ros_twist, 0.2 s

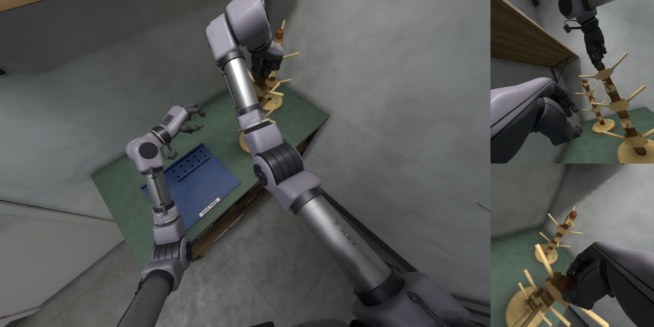R 703 -170 388, -1 1 -100, 69 -72 -1, 24, tips 14 26 124, 22 65 126, 5 65 126, -12 43 56, -28 40 51. L 656 62 280, 38 -64 -66, -59 38 -71, 22, tips 15 -28 124, 22 -66 125, 5 -66 125, -11 -40 66, -27 -38 59. Base. Camera 220 -13 752, 43 -9 -90, -21 -98 0

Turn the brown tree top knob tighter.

right_twist: {linear: {x: 0.002, y: -0.003, z: -0.006}, angular: {x: -0.01, y: -0.03, z: -1.24}}
right_gripper: {position: 0.010}
right_thumb: {thumb_x: 0.000, thumb_y: 0.000, thumb_z: 0.000}
right_index: {index_x: 0.000, index_y: 0.000, index_z: 0.000}
right_middle: {middle_x: 0.000, middle_y: 0.000, middle_z: 0.000}
right_ring: {ring_x: 0.000, ring_y: 0.000, ring_z: 0.000}
right_little: {little_x: 0.000, little_y: 0.000, little_z: 0.000}
left_twist: {linear: {x: 0.000, y: 0.000, z: 0.000}, angular: {x: 0.00, y: 0.00, z: 0.00}}
left_gripper: {position: 0.022}
left_thumb: {thumb_x: 0.000, thumb_y: 0.000, thumb_z: 0.000}
left_index: {index_x: 0.000, index_y: 0.000, index_z: 0.000}
left_middle: {middle_x: 0.000, middle_y: 0.000, middle_z: 0.000}
left_ring: {ring_x: 0.000, ring_y: 0.000, ring_z: 0.000}
left_little: {little_x: 0.000, little_y: 0.000, little_z: 0.000}
cmd_vel: {linear: {x: 0.000, y: 0.000}, angular: {z: 0.00}}
